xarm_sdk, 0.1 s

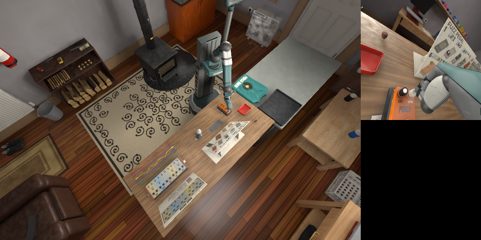R 586 -131 88, 2 -2 -100, 97 -26 3, 0, tips 22 45 81, 17 49 125, 6 44 75. Base. Camera 1134 -807 1551, -41 12 -90, 42 90 -7
arm.set_servo_cartesian([586.1, -130.6, 87.9, 178.4, 0.5, 75.1])
arm.set_gripper_position(0)
arm.move_thumb(21.7, 44.8, 81.3)
arm.move_index(17.1, 49.2, 125.0)
arm.move_middle(6.1, 43.6, 74.9)
base.move(0.0, 0.0, 0.0)

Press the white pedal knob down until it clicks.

arm.set_servo_cartesian([582.3, -131.4, 89.0, 172.5, 0.2, 74.6])
arm.move_thumb(21.4, 44.2, 81.4)
arm.move_index(17.5, 48.8, 124.9)
arm.move_middle(6.1, 43.5, 74.5)
